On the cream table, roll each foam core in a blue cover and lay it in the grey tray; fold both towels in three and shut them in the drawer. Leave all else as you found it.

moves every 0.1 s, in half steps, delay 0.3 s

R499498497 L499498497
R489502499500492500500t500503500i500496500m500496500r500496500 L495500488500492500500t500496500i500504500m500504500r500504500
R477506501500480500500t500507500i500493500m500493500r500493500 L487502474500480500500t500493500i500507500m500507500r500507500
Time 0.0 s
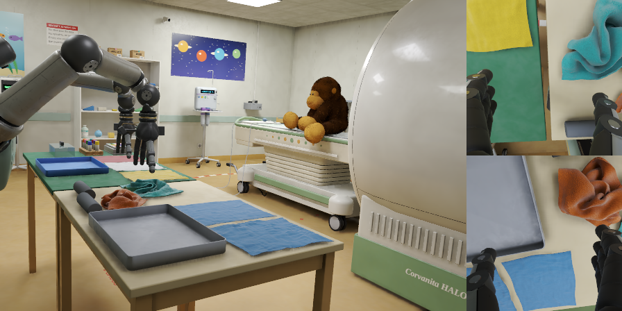C509 R425565592500600500459500591126t500425645i523574647m500574647r477574647e392481526 L380572706501600500541500409126t500576645i523426647m500426647r477426647e305491698

R469508501500472500500t500510500i500490500m500490500r500490500 L481502464500472500500t500490500i500510500m500510500r500510500
R465510501500470500500t500510500i500490500m500490500r500490500 L480504462500470500500t500489500i500510500m500510500r500510500
R467510502500470500500t500509499i500490499m500490499r500490499 L483504461500470500500t500491500i500511500m500511500r500511500e492500502
R467510502500470500500t500507499i500490499m500490499r500490499 L483506461500470500500t500492500i500511500m500511500r500511500e493490496
R467510502502470501500t500506500i500489500m500489500r500489500 L483504461500470500500t500494500i500511500m500511500r500511500e493490496
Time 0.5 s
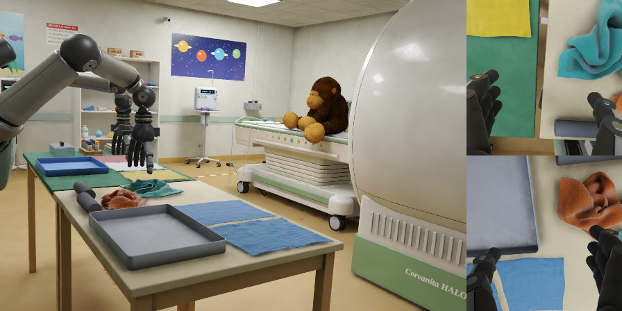C509 R421567593500600499446500584114t500433646i523565647m500565647r477565647e392480525 L377573701501600500555500416115t500567645i523435647m500435647r477435647e303492699

R467508502502470501500t500506500i500495500m500495500r500495500 L482504462500470500500t500494500i500510500m500510500r500510500
R467508502500470500500t500508500i500494500m500494500r500494500 L482504462500470500500t500493500i500504500m500504500r500504500
R467510502500470500500t500509500i500496500m500496500r500496500 L484504463500472500500t500492499i500503500m500503500r500503500
R467510502500470500500t500501500i500498500m500498500r500498500 L484504463500472500500t500500499i500501500m500501500r500501500
R469510501500472500500t500509500i500493500m500493500r500493500 L482504462500470500500t500496500i500506500m500506500r500506500
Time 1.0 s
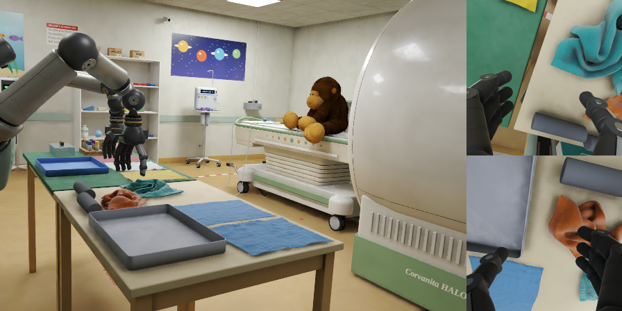C509 R412570594500600500424500565091t500442645i523551647m500551647r477551647e391480524 L373575691501600501576500435088t500557646i523451647m500451647r477451647e300491700

R469510503500472500500t500500499i500499500m500499500r500499500e494494503 L482504462500470500500t500501500i500501500m500501500r500501500
R467510502502470501500t500503499 L484504463500470500500t500496500
R467508502500470500500t500505500i500499500m500499500r500499500 L484504463499470502500t500494500i500501500m500501500r500501500e502494497
R467508502500472500500t500502500i500501500m500501500r500501500 L482504462499472502500t500486500i500506500m500506500r500506500e501484489
R467510502500472500500 L483506461500472500500t500499500i500499500m500499500r500499500e499486490
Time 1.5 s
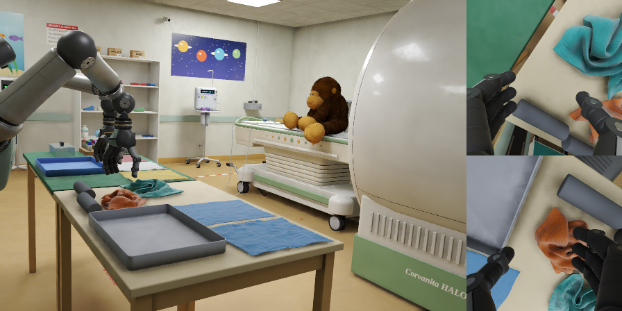C509 R403573596500600500409500541078t500450645i523546647m500546647r477546647e390478524 L368576681501600501591500459081t500553645i523454647m500454647r477454647e298492701

R467510502502470501500 L483506461500470500500t500501500e500494496
R467510502502470501500 L482504462500470500500
R469510503500470500500 L484504463500470500500
R467510502500470500500 L484504463500470500500
R467510502500470500500 L482504462500470500500
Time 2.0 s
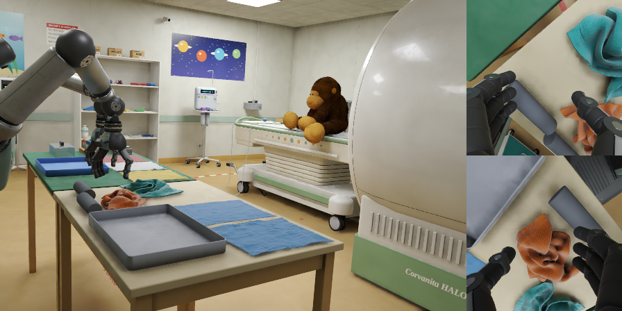C509 R394576597500600500401500515077t500452645i523547647m500547647r477547647e389478525 L364578671500600501599500486075t500547645i523454647m500454647r477454647e297490700

R467510502500470500500 L482504462500472500500
R467510502500470500500 L483506461500470500500
R467510502500472500500e493494512 L484506463500470500500
R467510502502472501500 L484504463500470500500
R467508502502470501500 L482504462498470499500
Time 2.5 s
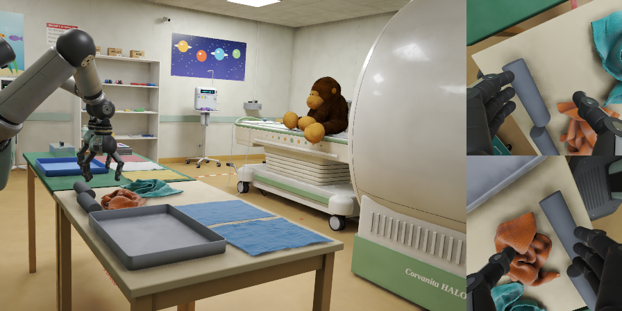C509 R386579598500600500401500486077t500452645i523547647m500547647r477547647e388477528 L359580662500600501599500514077t500548645i523453647m500453647r477453647e298491700

R469508503500470500500 L482504462497470501500
R467510502500470500500 L483506461499470502500e514492492
R467510502500470500500 L482506462500472500500
R477506501500478500500 L486502472500478500500
R488502500
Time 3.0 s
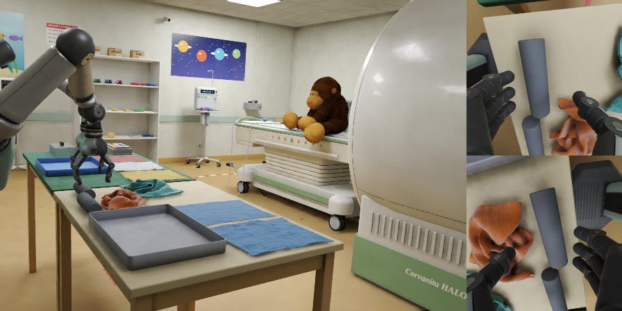C509 R377582599500600500409500459077t500452645i523547647m500547647r477547647e387476531 L355582652500600500591500541077t500548645i523453647m500453647r477453647e300491700

R497500498
hold
L499498497
hold
hold
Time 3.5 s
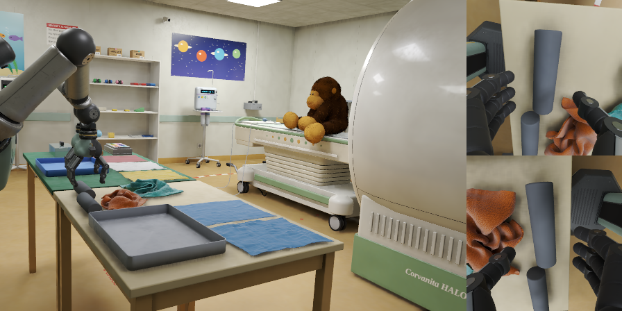C509 R373583600500600500415500448077t500452645i523547647m500547647r477547647e386476534 L353583648500600500585500552077t500548645i523453647m500453647r477453647e302489698

R497498496 L498498495
hold
hold
R498502499 L498500499
R498518499 L498518499
R499536497 L498536499
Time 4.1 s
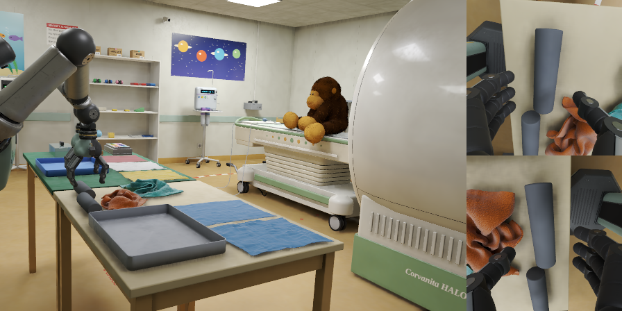C509 R373583600500600500415500448077t500452645i523547647m500547647r477547647e386476533 L353583647500600500585500552077t500548645i523453647m500453647r477453647e302489698

R501546498e515518522 L499546497
R500546500 L499546497
R498544499 L497544498
R497544498 L497546498
R497546496 L497546498e525520500
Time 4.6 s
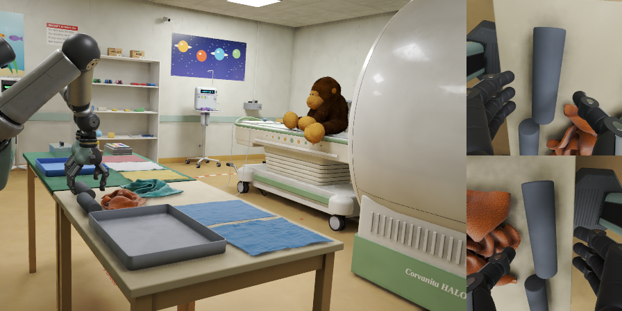C509 R373591600500600500414500448077t500452645i523547647m500547647r477547647e389479537 L353591647500600500585500552077t500548645i523453647m500453647r477453647e306492699

R499542497 L499540497
R499526497 L499526497
hold
hold
hold
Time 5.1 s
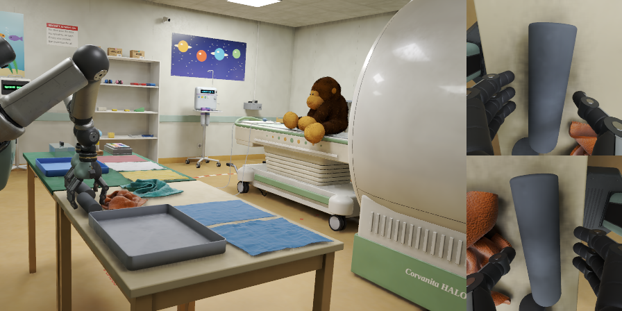C509 R373603600500600499415500448077t500452645i523547647m500547647r477547647e393485543 L353603647500600500585500552077t500548645i523453647m500453647r477453647e312498700

R498498499
Rt500501500i500498500m500498500r500498500 Lt500498500i500501500m500501500r500501500
Rt500505500i500495500m500495500r500495500 Lt500495500i500505500m500505500r500504500
hold
Ri500495500m500495500r500495500 Lr500505500
Rt500503500i500495500m500495500r500495500 Li500505500m500505500r500505500
Rt500504500i500495500m500495500r500495500 Lt500496500i500505500m500505500r500505500
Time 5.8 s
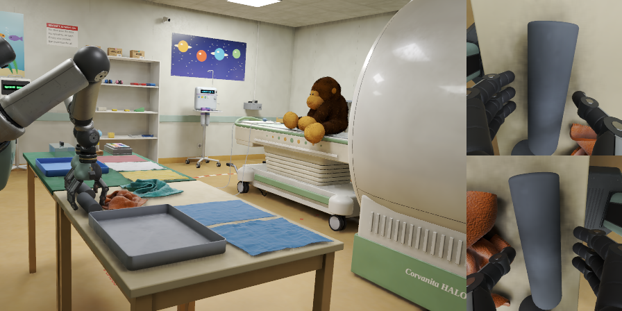C509 R373603600500600500414500448075t500452645i523545647m500545647r477545647e393486544 L353603647500600500585500552075t500547645i523454647m500454647r477454647e312499700

Rt500505500i500495500m500495500r500495500 Li500505500m500505500r500505500
Rt500505500i500495500m500495500r500495500 Lt500496500i500505500m500505500r500505500
Rt500505500i500495500m500495500r500495500 Lt500495500i500505500m500505500r500505500
Rt500505500i500495500m500495500r500495500 Lt500495500i500505500m500505500r500505500
Rt500505500i500495500m500495500r500495500 Lt500495500i500505500m500505500r500505500
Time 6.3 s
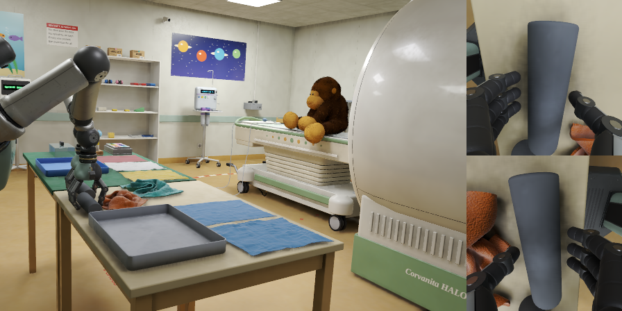C509 R373603600500600500415500448062t500458645i523538647m500538647r477538647e393486544 L353603647500600500585500552063t500542645i523461647m500461647r477461647e312499700

Rt500505500i500495500m500495500r500495500 Lt500495500i500505500m500505500r500505500
Rt500505500i500495500m500495500r500495500 Lt500495500i500506500m500506500r500506500
Rt500505500i500495500m500495500r500495500 Lt500494500i500506500m500506500r500506500
Rt500501500i500499500m500499500r500499500 Lt500499500i500501500m500502500r500506500
Rt500504499i500499499m500499499r500499499 Lt500497499i500501499m500501499r500501499
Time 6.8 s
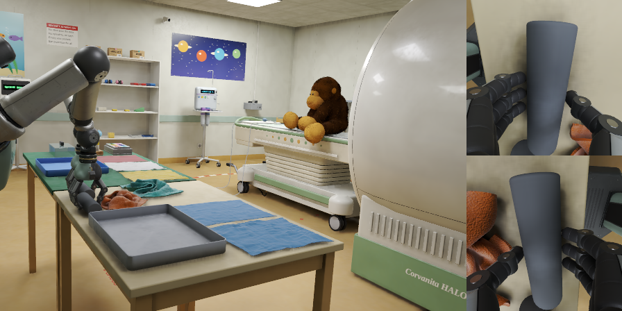C509 R373603600500600500414500448049t500465645i523531647m500531647r477531647e393486544 L353603647500600500585500552050t500536645i523468647m500468647r477468647e312499700

Rt500508498i500498499m500498499r500497499 Lt500493498i500503499m500502499r500502499
Rt500510498i500496499m500496499r500496499 Lt500489498i500505499m500504499r500503499
Lt500490498
Ri500495499m500495499r500495499 Li500505499m500506499r500505499
Ri500494499m500494499r500494499 Lt500491498i500506499r500506499
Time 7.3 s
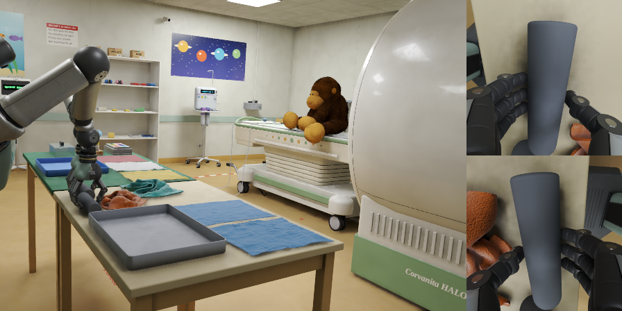C509 R373603600500600500414500448045t500466645i523529646m500529646r477529646e393486544 L353603647500600500585500552045t500534645i523471647m500471647r477471647e312499700

Lm500506499
Rt500508498
hold
hold
hold
R499458497 L499458497t500492498i500505499m500505499r500505499
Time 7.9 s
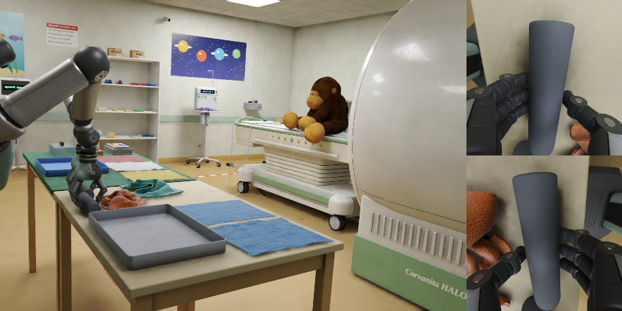C509 R373603600500600500414500448040t500469644i523526646m500527646r477527646e393486544 L353603647500600500585500552039t500531645i523473646m500474646r477474646e312499700

R499420497e472456459 L501420498
R497412496e469454457 L497414496
R499428497e476466466 L499428497
R516444500 L514444503
R536456502i500496499m500496499r500495499 L529456509
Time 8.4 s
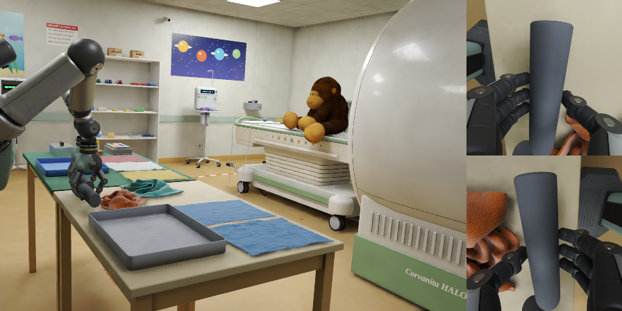C509 R373593600500600500414500448038t500471644i523526646m500526646r477526646e390481539 L353593647500600500585500552037t500529644i523475646m500475646r477475646e308495699

R561462506 L549462516e511480481
R578468507 L563466519
R588474506 L569474520
R590482507 L571482521
R586490507e502504513 L565490523
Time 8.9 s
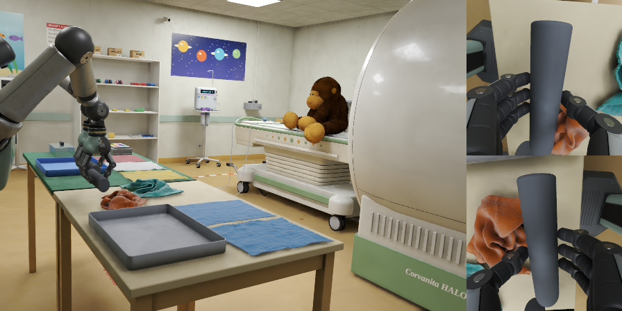C509 R383579601500600500415500448037t500471644i523525646m500525646r477525646e386475531 L361579650500600500585500552036t500529644i523475646m500475646r477475646e304488696

R577496506e502504517 L559496521
R572498506 L554498519
R575498505 L556500519
R578498504e521526521 L556500519
R578500504e530538519 L557498520
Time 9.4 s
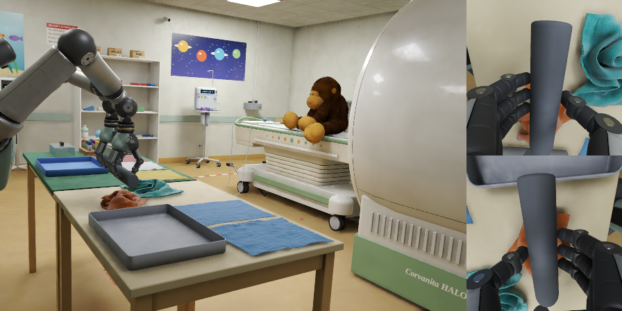C509 R406576603499600500415499448036t500471644i523525646m500525646r477525646e387476532 L379576656499600500585501552036t500529644i523475646m500475646r477476646e314487691

R576500503e529538523 L557498520
R577498506e523536529 L556498519
R577498506e519536536 L555498521
R571500503 L550500521
R545498502 L532498513
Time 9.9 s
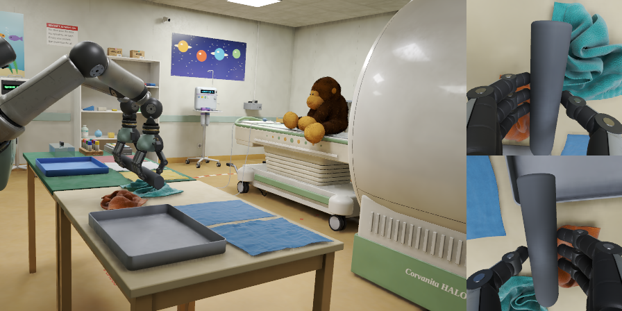C509 R428576604499600500415500448036t500471644i523525646m500525646r477525646e392483538 L395576662499600500585501552035t500529644i523475646m500475646r477476646e324488685

R513498501 L510498503
R497496498501500498500
hold
R498498499
hold
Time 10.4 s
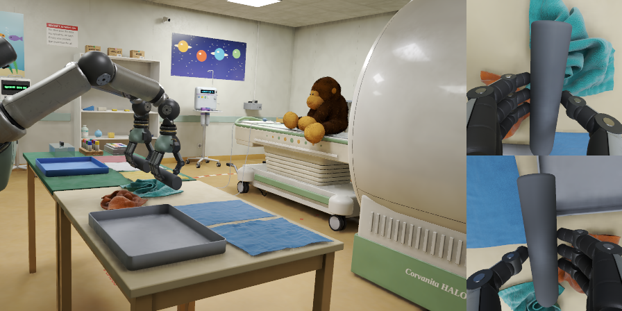C509 R441576605500600500415500448036t500471644i523525646m500525646r477525646e395489545 L404576665500600500585500552035t500529644i523475646m500475646r477476646e331489680

L500500500
L497500501
hold
hold
hold
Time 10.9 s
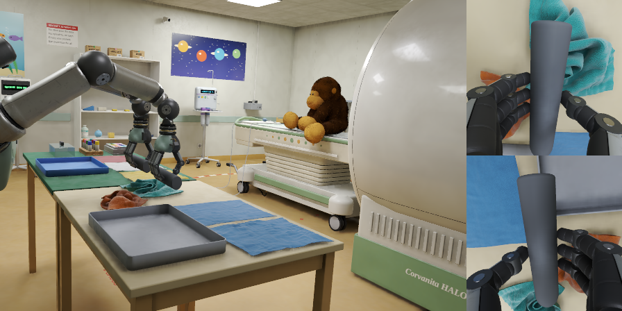C509 R441576605500600500415500448036t500471644i523525646m500525646r477525646e395489544 L404576665500600500585500552035t500529644i523475646m500475646r477476646e331489680

hold
Lt500493499i500505499m500505499r500504499 B503496500
B507488500
L502500497 B513479500
B518471500
B522463500
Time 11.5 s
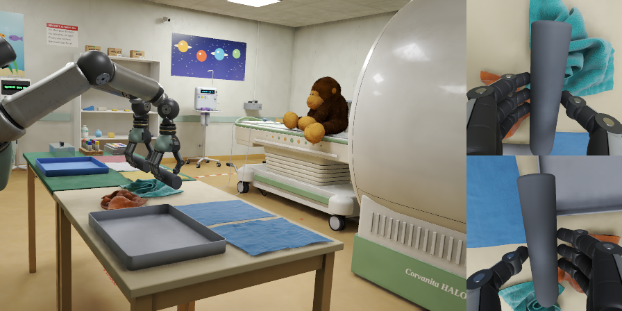C509 R441576605500600500415500448036t500471644i523525646m500525646r477525646e396489544 L404576665500600500585500552035t500528644i523476646m500476646r477476646e331489680

B526456500
B530452500
B532448500
B534444500
B535443500
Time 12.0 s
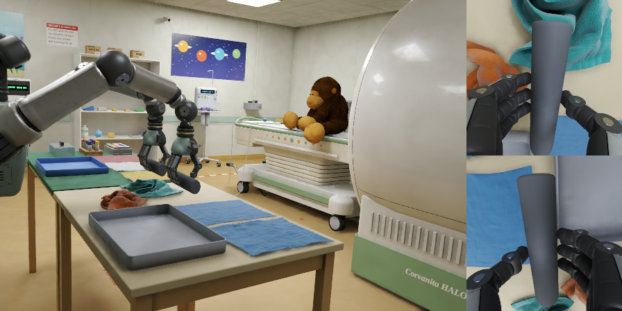C509 R460576592500600500415500448036t500471644i523525646m500525646r477525646e412489533 L423576652500600500585500552034t500528644i523476646m500476646r477476646e348490668

B536443500
B535443500
B534444500
B531449500
B528453500
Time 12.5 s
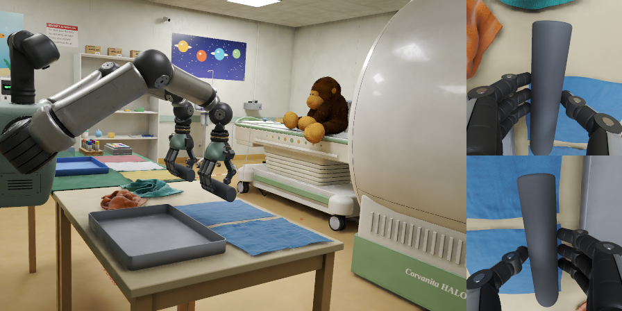C509 R490576571500600500415500448036t500471644i523525646m500525646r477525646e441489513 L453576632500600500585500552034t500528644i523476646m500476646r477476646e377490649

B525459500
B521467500
B517473500
B511481500
B506490500
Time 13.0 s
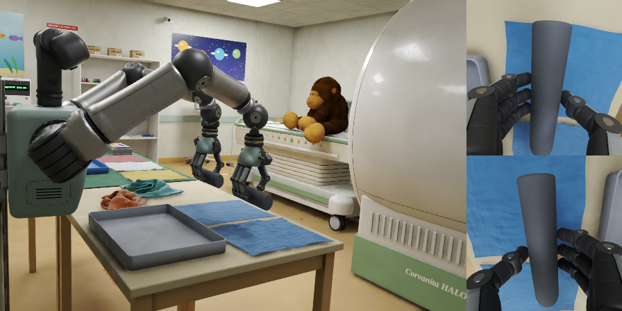C509 R515576554500600500415500448036t500471644i523525646m500525646r477525646e467489495 L478576614500600500585500552034t500528644i523476646m500476646r477476646e403489630

hold
hold
hold
hold
hold
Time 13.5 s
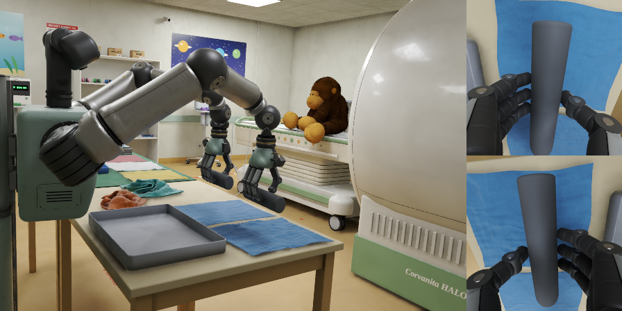C509 R522576549500600500415500448036t500471644i523525646m500525646r477525646e476488489 L485576610500600500585500552034t500528644i523476646m500476646r477476646e411489625

hold
hold
hold
hold
hold
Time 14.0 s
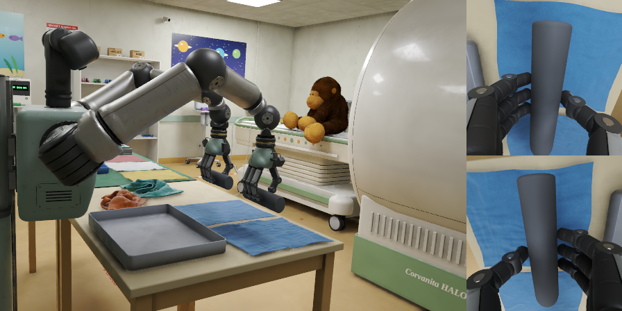C509 R522576550500600500415500448036t500471644i523525646m500525646r477525646e476489489 L485576610500600500585500552034t500528644i523476646m500476646r477476646e412490625

R503534502 L503532502
R509566505e532552513 L508564507
R512576507e533560514 L509576509
R510566506 L508564507
R503554502 L502552501
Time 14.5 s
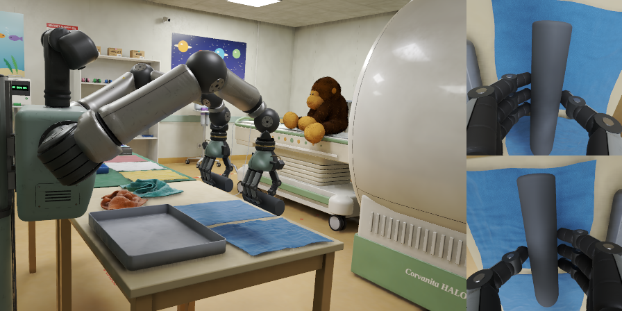C509 R522581550500600500415500448036t500471644i523525646m500525646r477525646e477490489 L485581611500600500585500552034t500528644i523476646m500476646r477476646e412491625

R498542499 L498542499
R497538498e519538504 L497538498
R498534499 L498534499
R501528498 L500528500
R500520500 L500522500
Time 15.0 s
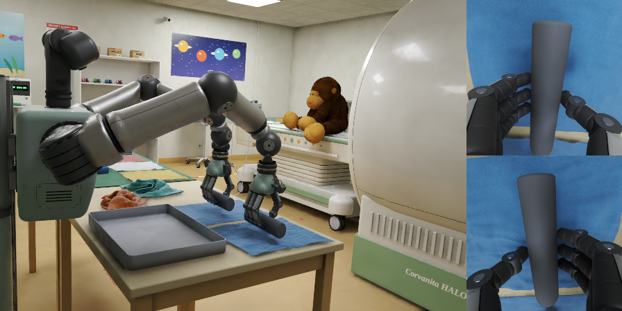C509 R524597552500600500415500448036t500471644i523525646m500525646r477525646e483501491 L487597612500600500585500552034t500528644i523476646m500476646r477476646e417500628

R498510499
L498500499
hold
hold
L498498499
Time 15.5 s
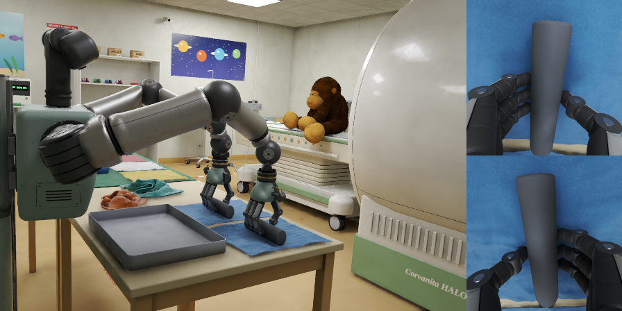C509 R525602552501600500415501448036t500471644i523524645m500524645r477524646e486506491 L487603612500600500585500552034t500528644i523476646m500476646r477476646e418504629

Rt500505500i500498500m500498500r500498500 Lt500494499
Rt500502500i500499500m500499500r500499500 L498498499t500498500i500501500m500501500r500501500
Rt500499500i500501500m500501500r500501500 Lt500501500i500499500m500499500r500499500
hold
Ri500502500m500502500r500501500 Lt500501500i500499500m500499500r500499500
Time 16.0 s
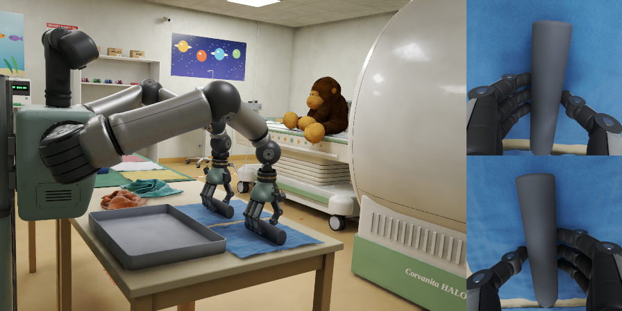C509 R525602552501600500415501448036t500470644i523524645m500524645r477524646e486507491 L487603612500600500585500552034t500528645i523476646m500476646r477476646e418504629

Rt500499500r500501500 Li500499500m500499500r500499500
Rt500498500i500503500m500503500r500503500 Lt500502500i500497500m500497500r500497500
Rt500493500i500508500m500508500r500509500 Lt500506500i500491500m500491500r500492500
Rt500488501i500512501m500512501r500512501 Lt500511500i500489500m500488500r500489500
Rt500486501i500514501m500514501r500514501 Lt500513500i500488500m500488500r500488500
Rt500491501 Lt500511500i500489500m500490500r500489500
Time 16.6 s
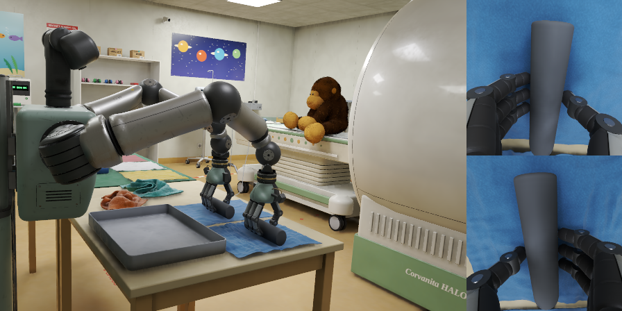C509 R524603552500600500415500448041t500468644i523527646m500527646r477526646e486507491 L487603612500600500585500552040t500531645i523474646m500474646r477474646e418504629

Rt500497500r500506500 Lt500506500i500493500m500493500
Lt500502500
hold
Rm500501500
hold
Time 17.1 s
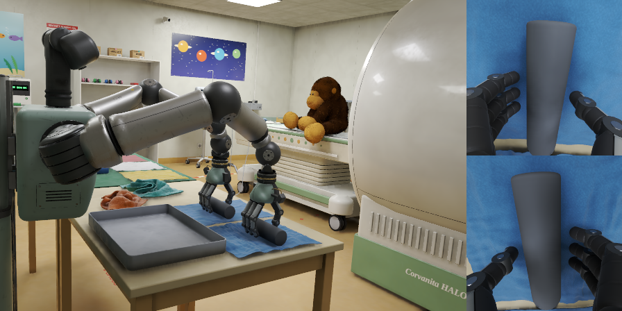C509 R524603552500600500415500448069t500455645i523542647m500542647r477542647e486507491 L487603612500600500585500552068t500544645i523459647m500459647r477459646e418504629

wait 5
L497496498
hold
L498498499
hold
hold
R498502499
R498506499
R497508498
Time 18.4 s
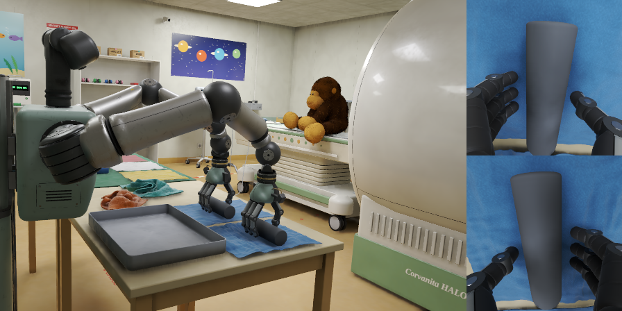C509 R524603552500600500415500448069t500456645i523542647m500543647r477543647e486507491 L487603612500600500585500552070t500544645i523458646m500457647r477458646e418504629

R497506498
R498506499
R498508499
hold
hold
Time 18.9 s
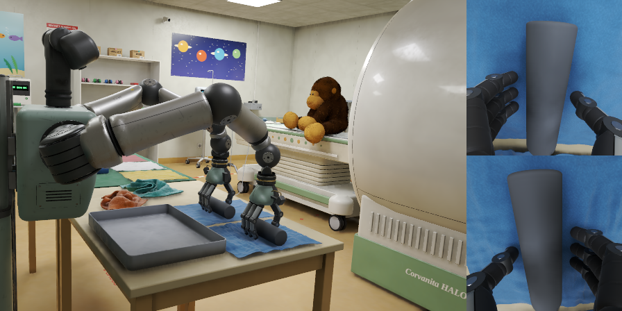C509 R524605552500600500415500448069t500456645i523542647m500543647r477543647e486508491 L487603612500600500585500552070t500544645i523458646m500457647r477458646e418504629

hold
R498500499
R498502499
hold
hold
R503502502i500501500
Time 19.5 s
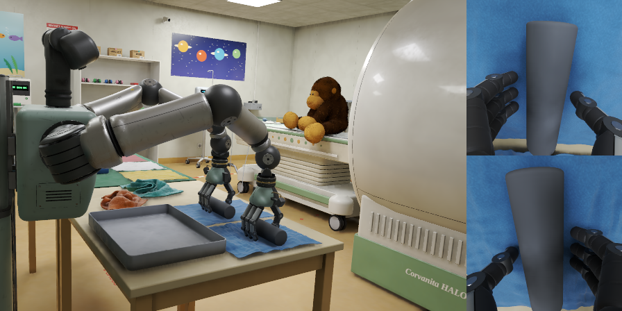C509 R524606552500600500415500448069t500456645i523542647m500543647r477543647e486509491 L487603612500600500585500552070t500544645i523458646m500457647r477458646e418504629

R509502505
R512502507
R512502507t500499500
R512502507
R512502507
R512502507i500499500
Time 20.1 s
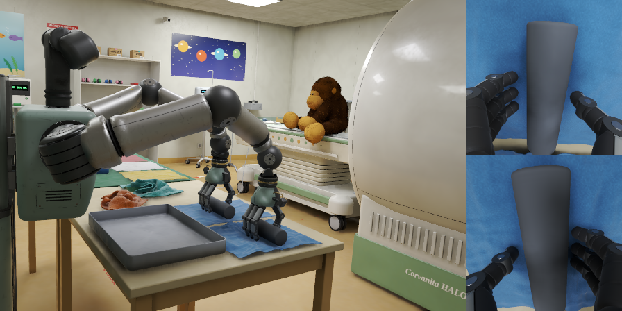C509 R526606553500600500415500448070t500456645i523544646m500544646r477543647e486510494 L487603612500600500585500552070t500544645i523458646m500457647r477458646e418504629

R512502507
R514502508m500499500
R515502506i500498500
R513502505m500498500e499522518
R510502506e501528519
